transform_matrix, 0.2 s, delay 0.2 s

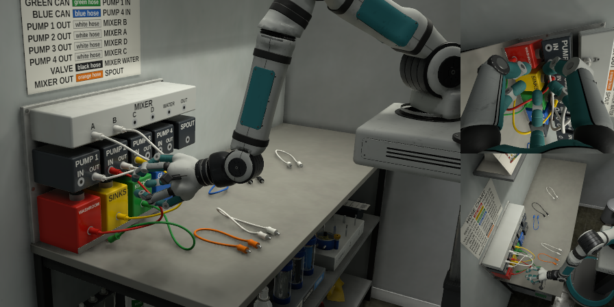R 604 338 212, 93 15 -32, 26 -90 35, 39, tips 0 -28 146, 26 -8 146, 16 22 146, -15 21 146, -26 -8 146. Base. Camera -118 1256 641, 46 -84 -29, -87 -49 3
matrix: 0.240 0.262 0.935 0.604 0.416 -0.898 0.145 0.338 0.877 0.354 -0.324 0.212; gripper: 0.039; thumb: 0.000 -0.028 0.146; index: 0.026 -0.008 0.146; middle: 0.016 0.022 0.146; ring: -0.015 0.021 0.146; little: -0.026 -0.008 0.146
base: 0.000 0.000 0.000

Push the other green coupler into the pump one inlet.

matrix: 0.463 0.426 0.777 0.553 0.121 -0.899 0.421 0.266 0.878 -0.101 -0.468 0.168; gripper: 0.040; thumb: 0.000 -0.028 0.147; index: 0.027 -0.008 0.146; middle: 0.017 0.023 0.146; ring: -0.016 0.022 0.146
